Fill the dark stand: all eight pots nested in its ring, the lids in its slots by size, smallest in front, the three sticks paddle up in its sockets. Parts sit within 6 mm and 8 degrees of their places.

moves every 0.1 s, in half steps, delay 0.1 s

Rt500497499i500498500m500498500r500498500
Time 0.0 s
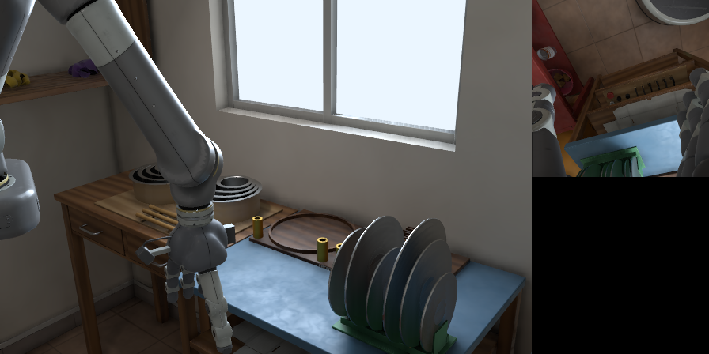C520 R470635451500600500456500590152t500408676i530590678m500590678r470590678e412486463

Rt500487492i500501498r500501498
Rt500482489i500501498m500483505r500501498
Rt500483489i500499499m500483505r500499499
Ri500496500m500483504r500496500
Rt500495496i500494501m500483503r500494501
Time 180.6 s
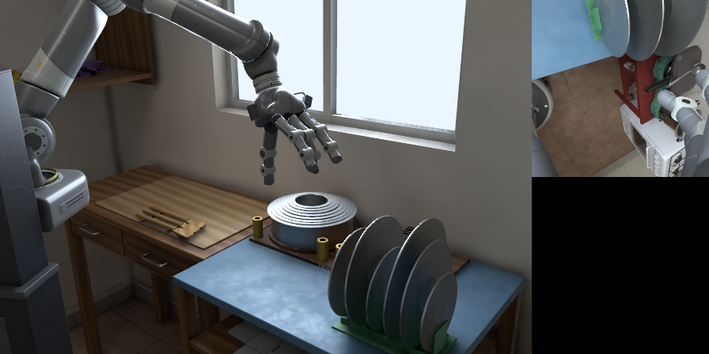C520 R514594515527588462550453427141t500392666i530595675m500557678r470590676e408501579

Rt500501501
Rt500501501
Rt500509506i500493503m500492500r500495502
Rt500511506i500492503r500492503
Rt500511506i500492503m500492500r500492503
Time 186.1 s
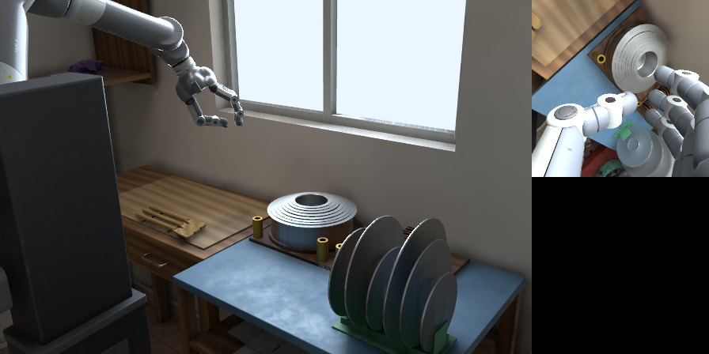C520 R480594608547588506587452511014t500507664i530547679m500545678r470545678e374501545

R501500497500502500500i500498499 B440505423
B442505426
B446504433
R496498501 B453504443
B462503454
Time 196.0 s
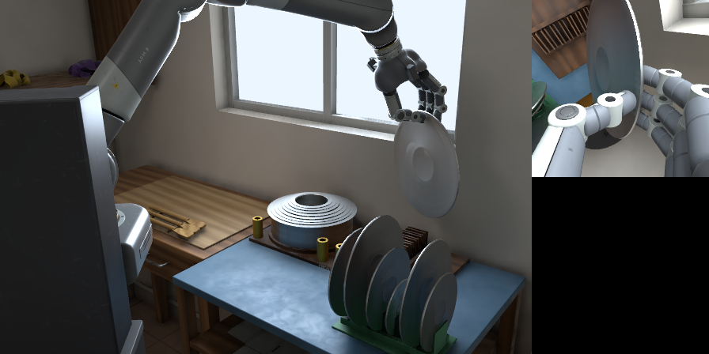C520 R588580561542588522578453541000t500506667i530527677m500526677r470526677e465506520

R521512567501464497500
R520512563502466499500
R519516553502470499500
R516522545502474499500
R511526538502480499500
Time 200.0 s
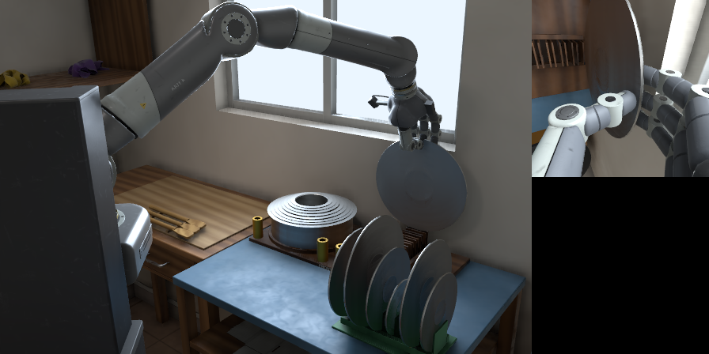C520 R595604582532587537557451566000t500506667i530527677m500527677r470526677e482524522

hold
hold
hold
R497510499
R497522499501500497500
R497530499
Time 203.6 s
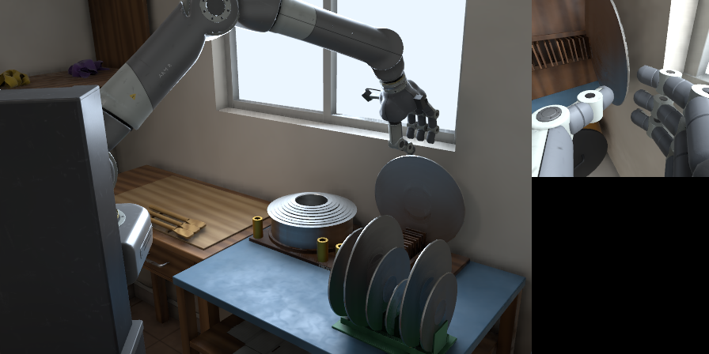C520 R588599571540587530569450552024t500479676i530528677m500527676r470526676e470511521

R460510440500538500500
R462512439500538500500e445472517
R462510439498538501500e447478523
R460510440498538501500
R462512439498540501500
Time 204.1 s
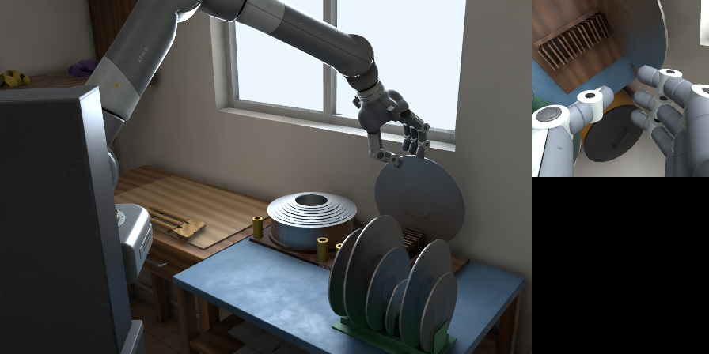C520 R577601554548586515583450524024t500479676i530528677m500527676r470526676e455502524

R463512439499540503500
R462512441499538503500
R462510441498538501500
R462510441498538501500
R462512441498538501500
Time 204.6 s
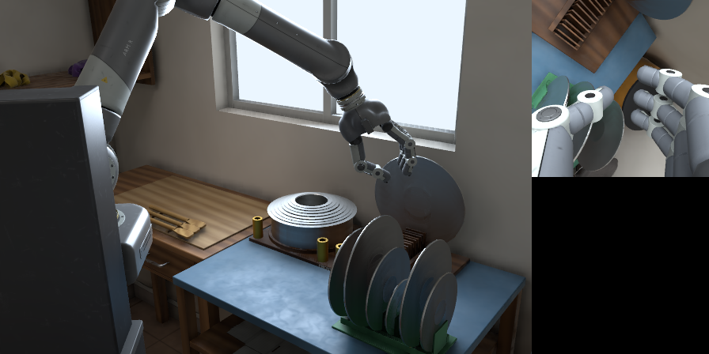C520 R567604537550587497586450492024t500479676i530528677m500527676r470526676e444500530

R464512441496538501500
R464512441496538501500
R462512441498540501500
R462512439498540501500
R464512441498538501500
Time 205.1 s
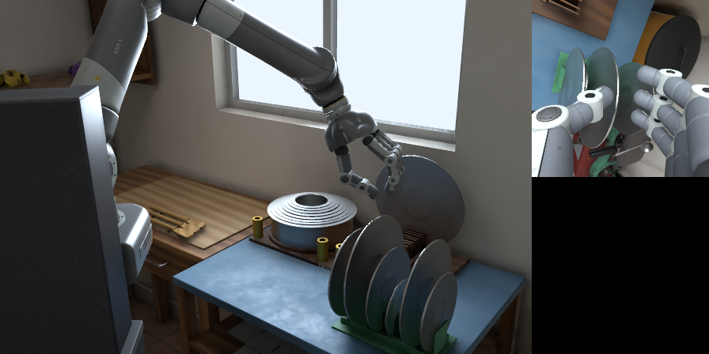C520 R556608520545587479578450462024t500479676i530528677m500527676r470526676e437504539

R467510444498536501500
R469510449499532503500
R477508464499524503500
R486504477498516501500
R493502487
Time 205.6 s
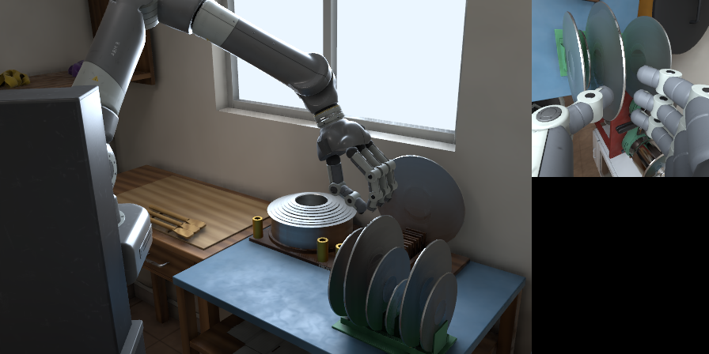C520 R549610508537587468566451443024t500479676i530528677m500527676r470526676e435508544

R499500496
hold
hold
Rt500508499i500507501m500508502r500507502
Rt500513495
Rt500513494i500507501m500508501r500507501
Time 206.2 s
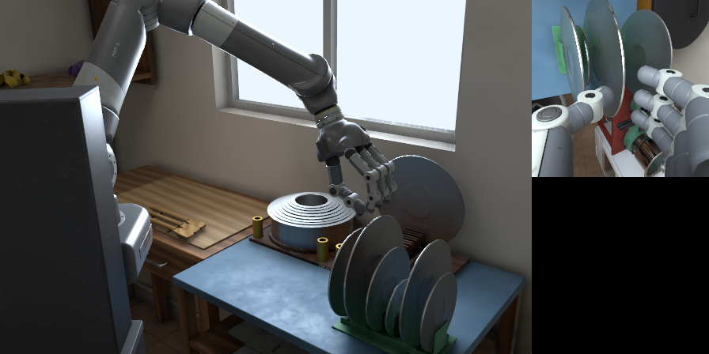C520 R549610508537587467565450443024t500483675i530531677m500530677r470529678e435508545

Rt500513494i500507501m500506501r500506501
Rt500511494i500506500m500506500r500506500
Rt500510495i500506500m500506500r500506500
Rt500509496i500506500m500505500r500505500
Rt500508497i500505500m500505500r500505500
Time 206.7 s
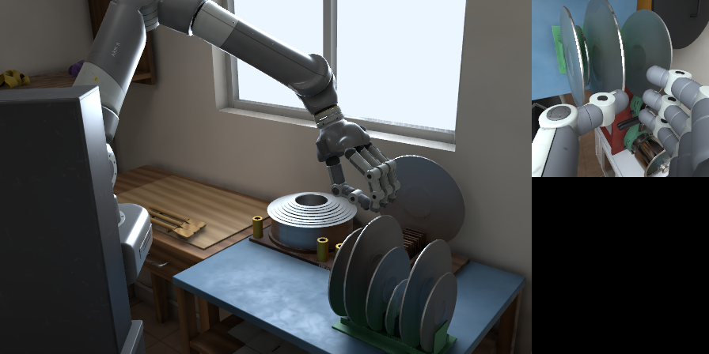C520 R549610508537587467565450443017t500500667i530540678m500540678r470538678e435508545

Rt500506497r500505500
Rt500504498r500504500
hold
hold
R500512500502500499500
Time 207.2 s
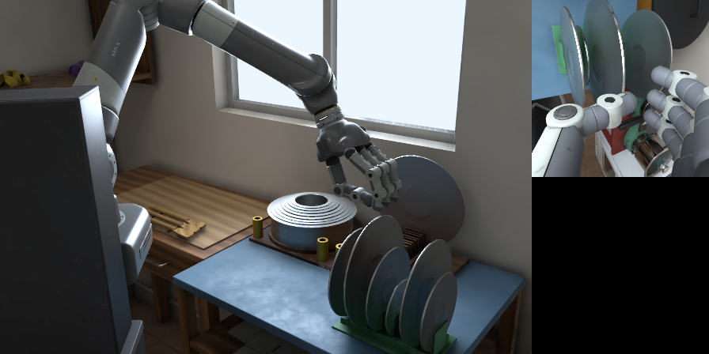C520 R549610508537587467565450443013t500507664i530544678m500544678r470544678e435508545

R500526500
R502538499
R502544499
R503540497
R506528492
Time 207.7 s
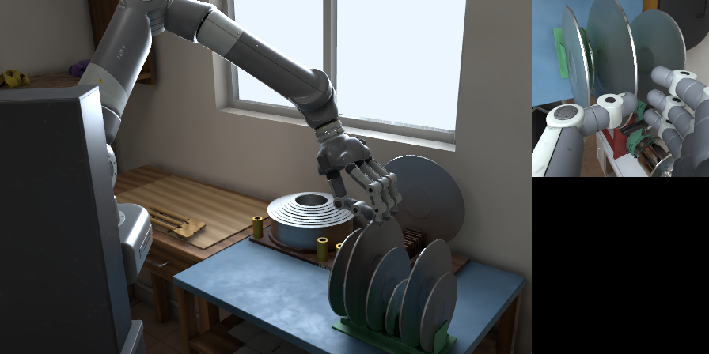C520 R550619507537587467565451443013t500507664i530544678m500544678r470544678e439511546

R509518490
R511512490
hold
hold
R500500500
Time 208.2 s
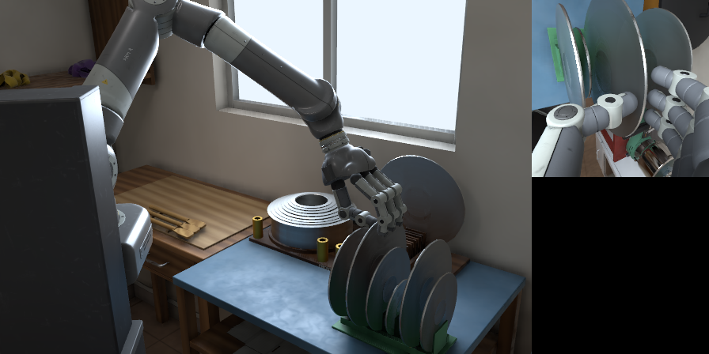C520 R551622506537587468565451442013t500507664i530544678m500544678r470544678e442512546

R500500500
Ri500494500m500494500r500494500
Ri500497501m500497501r500497501
Ri500492499m500492499r500492499
Ri500492499m500492499r500492499
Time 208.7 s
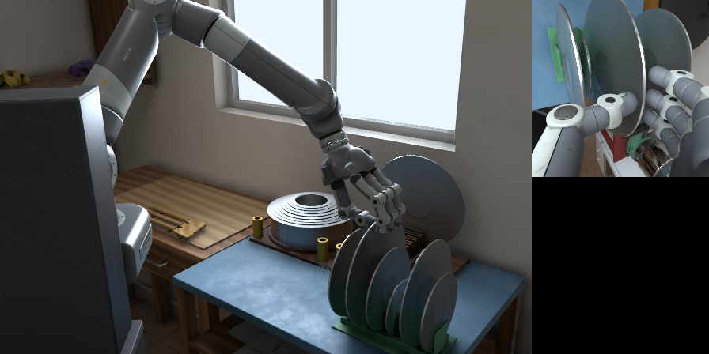C520 R551622506537587468565451442009t500507664i530540678m500540679r470540679e442512546

Ri500492499m500492499r500492499
Ri500493499m500493499r500492499
Ri500493499m500493499r500493499
Ri500493499m500493499r500493499
Ri500494499m500494499r500493499
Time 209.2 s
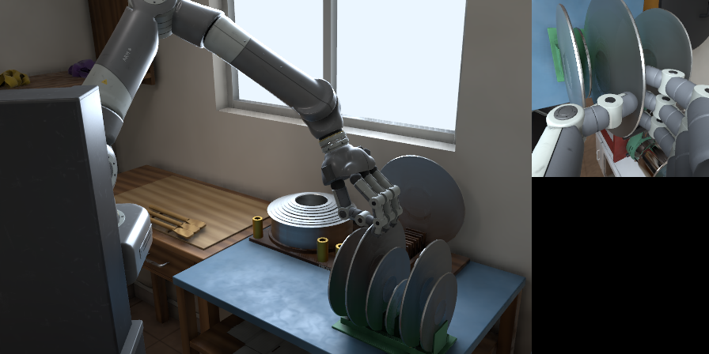C520 R551622506537587468565451442000t500507664i530529677m500529677r470528677e442512546

Rt500500501i500494499m500493498r500493498
Ri500493499m500493498r500493498
Rt500502500i500494498
hold
Rt500503500
hold
R500500500
R498496501
R499488503
R498476501
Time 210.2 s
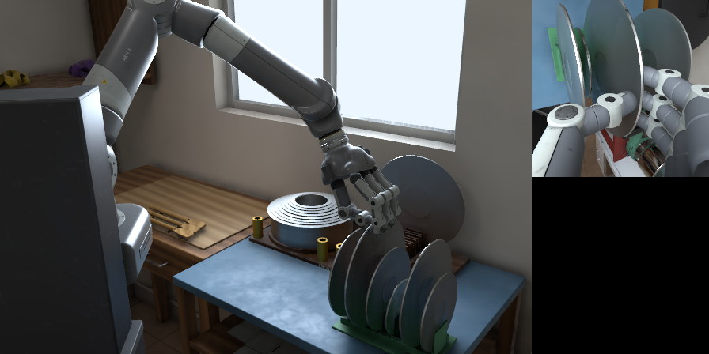C520 R551622506537587468565451442000t500507665i530527677m500526677r470526677e442512546

R496462501
R497446503
R498432505
R500418506
R505410509
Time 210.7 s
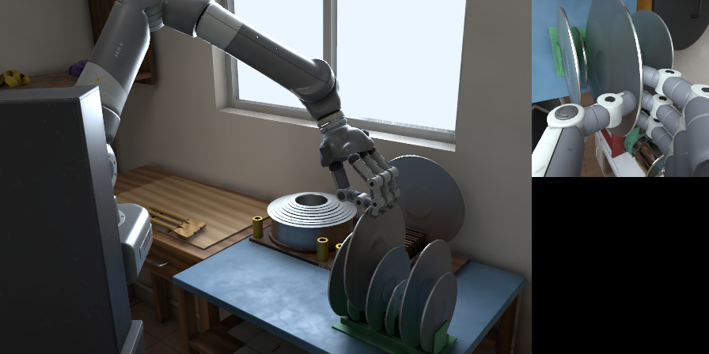C520 R551608507537587468565451442000t500506666i530527677m500526677r470526677e435506542

R507410514
R511412519500496500500
R515424524500490500500
R517438530500486500500
R518454534498482501500
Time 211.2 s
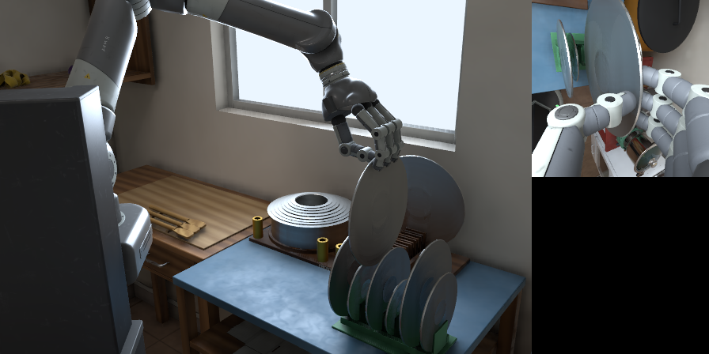C520 R553585512539587470568451446000t500506666i530527677m500526677r470526677e430501537

R519468536498476501500
R521480535499470498500
R521488535501466497500
R520496539502464499500
R524500543500464500500
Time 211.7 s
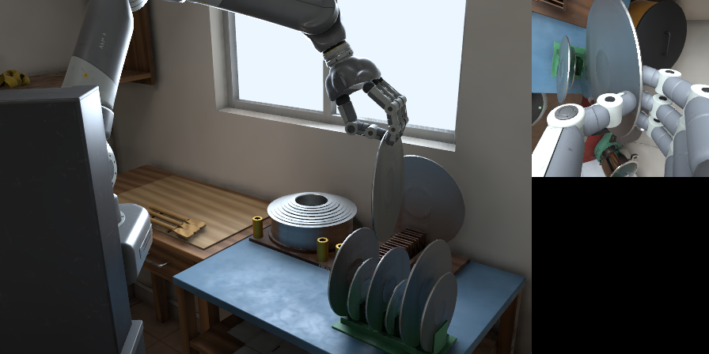C520 R559579522546587481580450466000t500506666i530527677m500526677r470526677e432496530

R526504548501464497500
R526506550501464497500
R528508549501464497500
R529510551501464497500
R529510553502462499500
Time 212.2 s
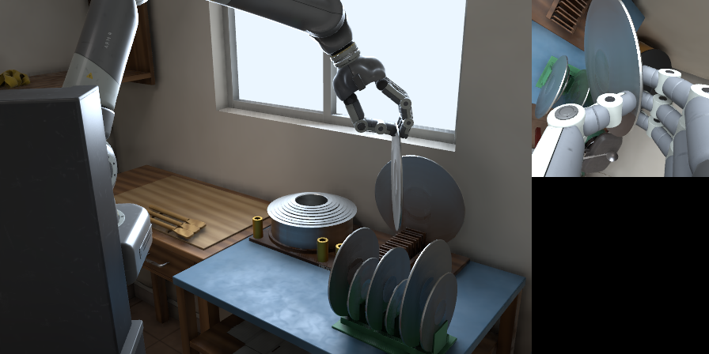C520 R567580536550586497586450495000t500506666i530526677m500526677r470526677e438495524

R529510553502462499500
R531510553501464497500
R532510554501464497500
R530512555502462499500
R529512553502462499500
